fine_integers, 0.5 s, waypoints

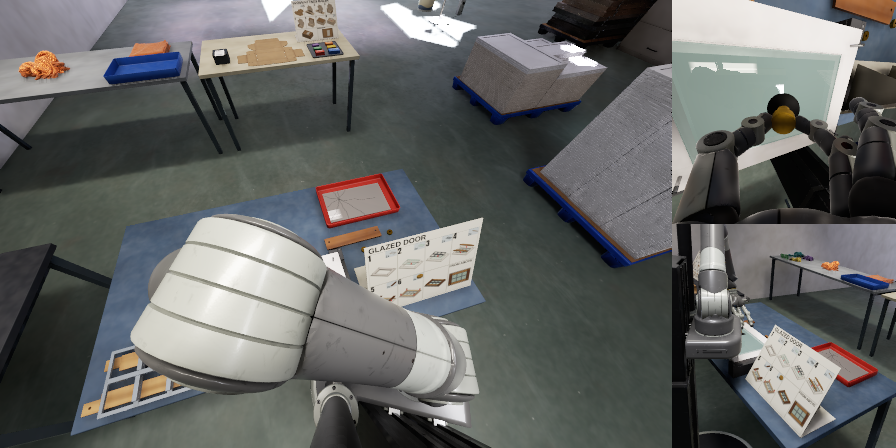R 162 372 953, 22 -40 -89, 39 -80 45, 25, tips 0 -26 176, 30 94 176, 0 22 177, -30 95 176. Base. Head 11 57. Camera 8 171 1679, 53 10 -84, 19 -98 0
16234,37188,95281,26134,6141,1760,2508,0,-2615,17596,3034,9427,17634,0,2222,17673,-3035,9468,17650,0,0,0,1943,9955

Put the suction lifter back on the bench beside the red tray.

17137,35314,99106,29623,6963,485,1034,0,590,16096,3034,9574,17592,0,-2473,14775,-3034,9516,17640,42,3,-11,1933,9960
